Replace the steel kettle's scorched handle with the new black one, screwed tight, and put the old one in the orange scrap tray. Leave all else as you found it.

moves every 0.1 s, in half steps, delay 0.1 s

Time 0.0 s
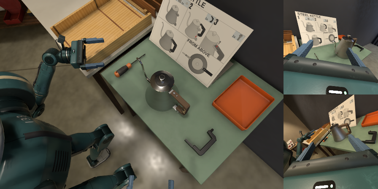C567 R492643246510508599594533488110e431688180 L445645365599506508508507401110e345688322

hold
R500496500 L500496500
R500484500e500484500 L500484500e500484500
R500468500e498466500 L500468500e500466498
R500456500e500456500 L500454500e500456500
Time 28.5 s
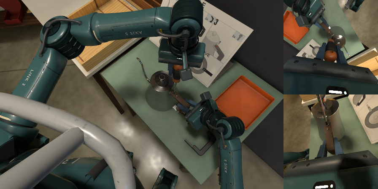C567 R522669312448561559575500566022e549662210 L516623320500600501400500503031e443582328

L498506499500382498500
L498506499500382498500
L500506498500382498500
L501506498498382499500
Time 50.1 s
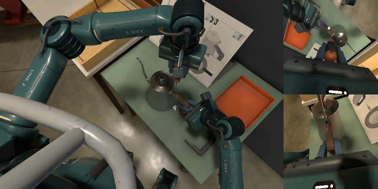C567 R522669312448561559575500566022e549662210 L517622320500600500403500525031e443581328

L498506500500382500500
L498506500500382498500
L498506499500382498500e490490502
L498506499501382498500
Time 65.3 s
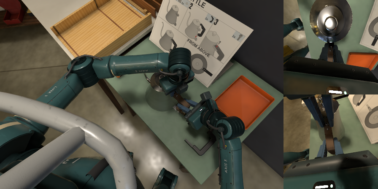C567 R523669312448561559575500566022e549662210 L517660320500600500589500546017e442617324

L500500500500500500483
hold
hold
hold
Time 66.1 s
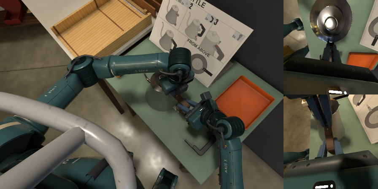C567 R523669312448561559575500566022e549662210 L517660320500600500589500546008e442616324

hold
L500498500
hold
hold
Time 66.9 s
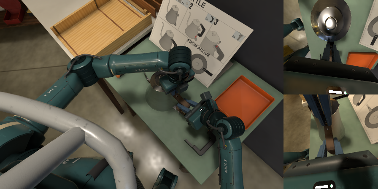C567 R523669312448561559575500566022e549662210 L517658320500600500589500546008e442616324

L500470500e500474508
R500498500 L499462502e499460513
R500494500 L495458505e497450515
R500488500 L494458508e493452514
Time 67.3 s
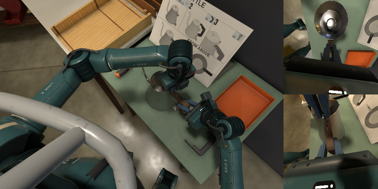C567 R523668312448561559575500566022e549662210 L516650320500600500589500546008e442608327

R500484500 L494462508e494464510
R500480500 L495474505
R500480500 L497486505
R500486500
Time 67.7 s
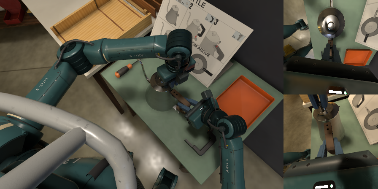C567 R523665312448561559575500566022e551662211 L515644321500600500589500546008e441603328

R500492500
hold
hold
hold
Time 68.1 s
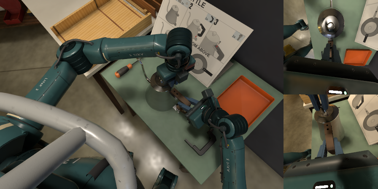C567 R523664312448561559575500566022e551661212 L515644322500600500589500546008e441602328

R514496490
R534492479501498498500
R567490478509492487500
R597492484520484472500e545472473
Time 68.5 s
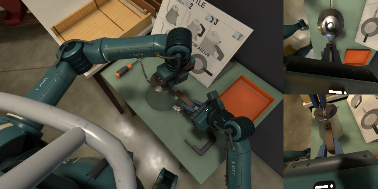C567 R530662309449562560573495568022e555659208 L515644322500600500589500546008e441603328

R617498498531470451500e551464479
R620504510541460432500e552462487
R616510519543454424500e548464494
R611514524542452420500e539466501
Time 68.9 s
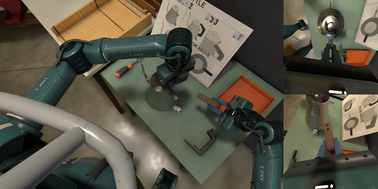C567 R555663310460565565540449576022e566651205 L515644322500600500589500546008e441603328

R612520530537450417500e533468508
R610528531533452416500e529474516
R598536530526458428500
R580542526517468444500
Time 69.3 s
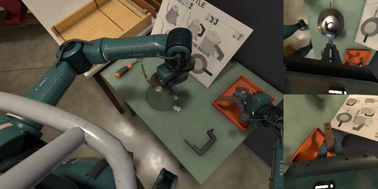C567 R576668316473567569482426565022e571647207 L515644322500600500589500546008e441602328

R550540519509482469500
R521532509503494489500
R505516503
R500506500
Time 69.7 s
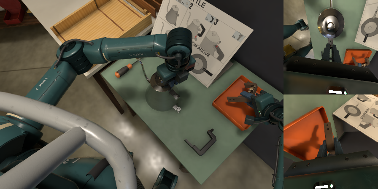C567 R585675319478567571461428557022e572646210 L515644322500600500589500546008e441602328

hold
hold
hold
R497518495
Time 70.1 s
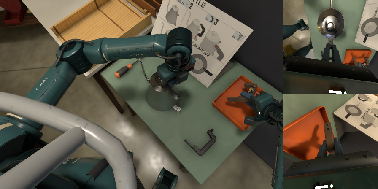C567 R585676319478567571461428557022e572646210 L515644322500600500589500546008e441602328

R493536489
R494550491
R497550495
R498536499
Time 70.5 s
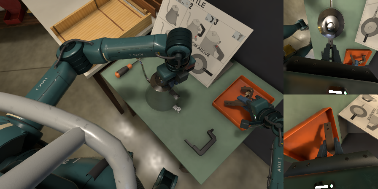C567 R584684317478567571461428557022e571647209 L515644322500600500589500546008e441602328

R500520498500500498510
hold
hold
hold
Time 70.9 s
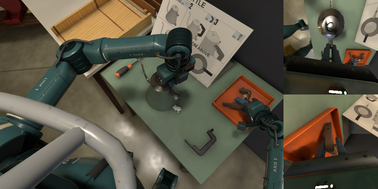C567 R584688317479567571460428557032e569649208 L515644322500600500589500546008e441602328

hold
hold
R505500495
R513498486e498500492
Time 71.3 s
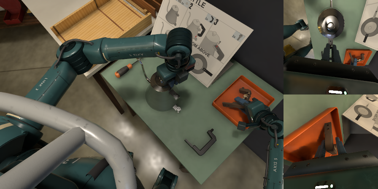C567 R585688317479568571460428557032e569648208 L515644322500600500589500546008e441602328

R522498474
R530496464
R533488459
R526474456499500502500
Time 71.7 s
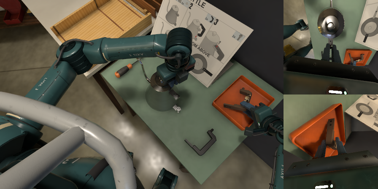C567 R591686310479567571461428557032e571647203 L515644322500600500589500546008e441602328

R496454450495506514500
R461436444490516525504
R433444438483528541500e499482430
R416460434476538555500e488490433
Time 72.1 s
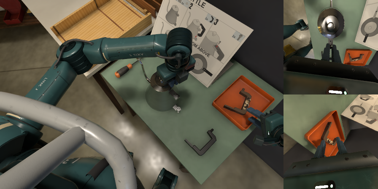C567 R587676299476568569475427564036e573643194 L515644322500600500589500546008e441602328

R405478433469546565500e482494436
R403488433464548571504e478496442
R401498434461550569500e470500446
R399504434459550568500
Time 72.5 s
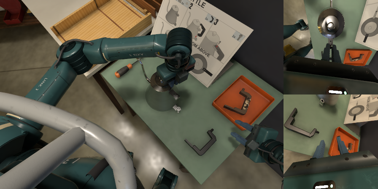C567 R564671283464570561539451578040e568641177 L515644322500600500589500546008e441602328

R400514436459548561500
R403524439462542555500
R418534450471530540500
R437540462481520523500
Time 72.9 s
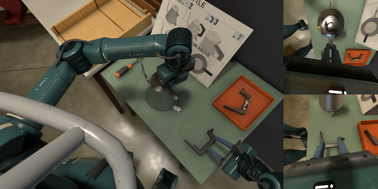C567 R544676270455570555573494568040e559642166 L515644322500600500589500546008e441602328

R461538477490510511500
R483530490
hold
R500506500
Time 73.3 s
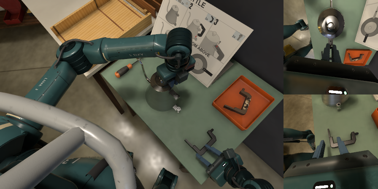C567 R539682267454570554576500565040e554643163 L515644322500600500589500546008e441602328

hold
R500500500
hold
hold
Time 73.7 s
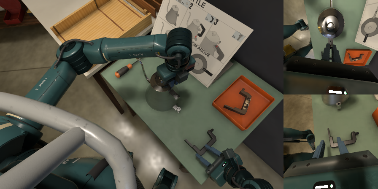C567 R539682267454571554576500565040e554643163 L515644322500600500589500546008e441602328

R485524514500498500497
R472546528e482534529
R478550526 L500500500
R489542513500500500500
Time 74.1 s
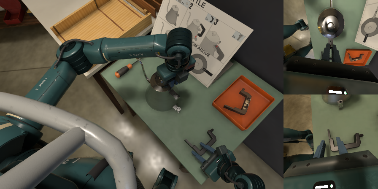C567 R535690271453570553575500566037e551648168 L515644322500600500589500546008e441602328

R497528503
R500514500500500500463
hold
hold
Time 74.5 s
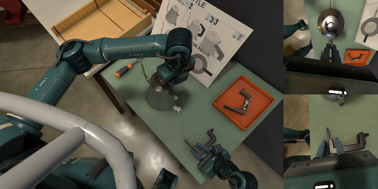C567 R534694271453570553575500566019e550649168 L515644322500600500589500546008e441602328

hold
hold
hold
hold
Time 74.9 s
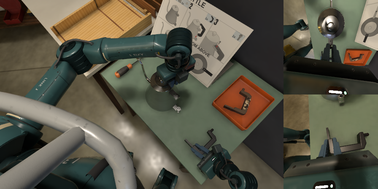C567 R534694271453570553575500566015e550649168 L515644322500600500589500546008e441602328

hold
R500488500
R499472502497500503500
R496450509485498516500
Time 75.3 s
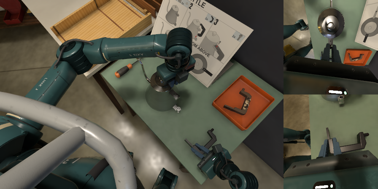C567 R534691272453571553575502566015e551649169 L515644322500600500589500546008e441602328

R494434516473498531500
R494426524465500542500
R491428531460500545500
R493436537458498547500
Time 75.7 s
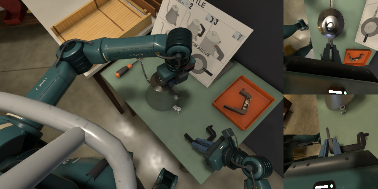C567 R532676277433565535570538561015e562650184 L515644322500600500589500546008e441602328

R494444543458500547500e520516600
R493450547459500549500
R491456549460500547500
R494462553460500547500
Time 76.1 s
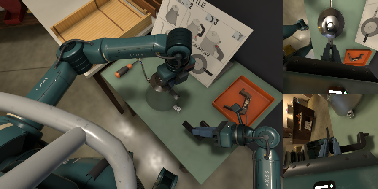C567 R531665287412545517548577543015e565652205 L515644322500600500589500546008e441602328

R495468555458500547500
R492474560458500547500
R487480565460502545500
R480486571464502540500
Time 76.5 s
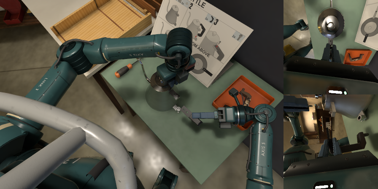C567 R530659298402518508519596518015e563653220 L515644322500600500589500546008e441602328

R474492572469500534500
R473498558482500521500
R476502537
R484502518
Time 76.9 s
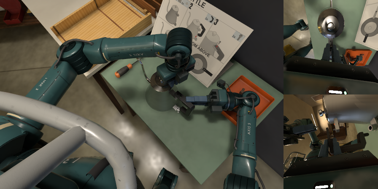C567 R524658312400499506499600500015e556651238 L515644322500600500589500546008e441602328

R492502508
hold
R500500502
hold
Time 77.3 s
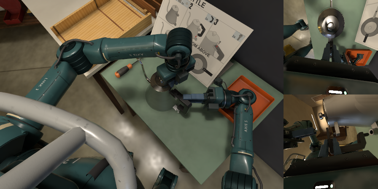C567 R523658313400499506499600500015e556651239 L515644322500600500589500546008e441602328

hold
hold
R499502502 L502502500
R497506505500500502500 L501506498
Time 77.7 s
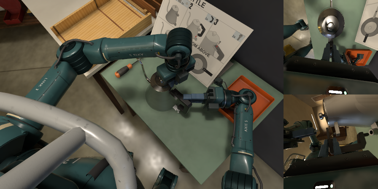C567 R523658313400499506499600501015e556651239 L515644322500600500589500546008e441602328

R497508505 L503512495
R499510502 L505516495
R500510500 L505522495
R500512500 L505526495
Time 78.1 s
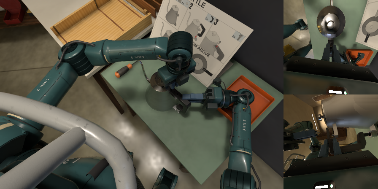C567 R522660314400498506498600501015e555651240 L516648320500600500589500546008e441604328

R500512500 L505528495
R500512500 L503526497
R500514500 L502520500
R500516500 L500516500
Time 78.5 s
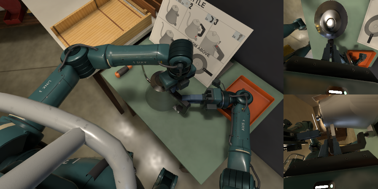C567 R522663314400498506498600501015e554651240 L516653320500600500589500546008e442607327

R500508500 L500510500
L500506500
hold
hold
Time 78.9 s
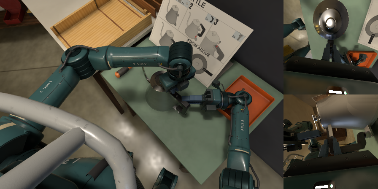C567 R522664314400498506498600501015e554651241 L516655320500600500589500546008e442608327

hold
hold
hold
L500502500
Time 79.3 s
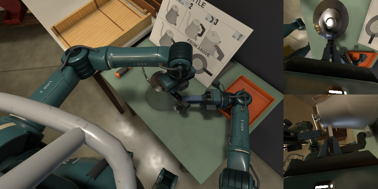C567 R522664314400498506498600501015e554651241 L516655320500600500589500546008e442608327

L500506498
L498510499
L498510500
L500510502
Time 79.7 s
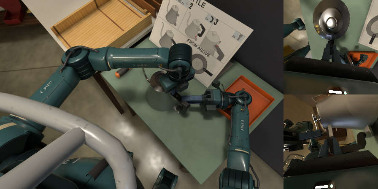C567 R522664314400498506498600501015e554651241 L516656319500600500589500546008e441608327

L502510500
L502508500
L500504500
hold
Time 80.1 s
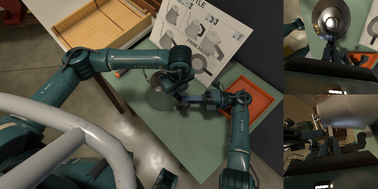C567 R522664314400498506498600501015e554651241 L516658320500600500589500546008e441609327

hold
L500502500
L500504500
L500506500
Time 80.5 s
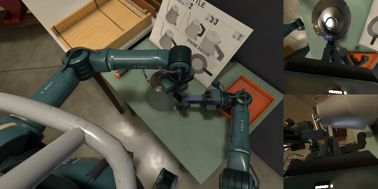C567 R522664314400498506498600501015e554651241 L516658319500600500589500546008e441609327

L500508500
L500510500
L500510500
hold
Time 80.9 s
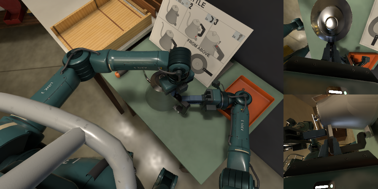C567 R522664314400498506498600501015e554651241 L516660319500600500589500546008e441610327

hold
R500502502
hold
R500504502500502500517 L500500500500500500514
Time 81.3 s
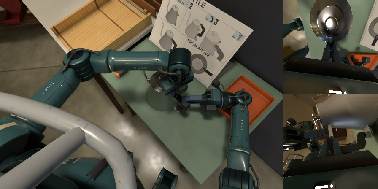C567 R522664314400498506498600501015e554651241 L516660319500600500589500546008e441610326

hold
L500498500
R500498500
L499496502
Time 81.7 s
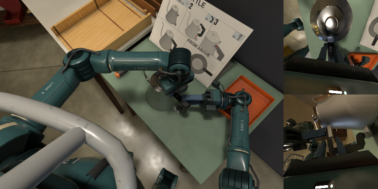C567 R522664314400498507498600501032e554651241 L516660319500600500589500546022e441610327

R506500499 L495484503
R512500499 L487468507
R522500499 L470446520505508495500
R533498498501500498503 L451430535510520489506
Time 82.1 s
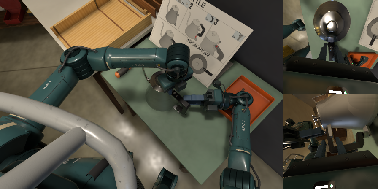C567 R525665314400498507498600501032e555650241 L513653322501600501590498544022e437607329

R542494496510504491500 L430434550517534484500
R547488491521510485506e520500472 L414450562524546480510
R540486486535518473500 L406472568530554478500
R529486483549520463505 L404488569536558479510
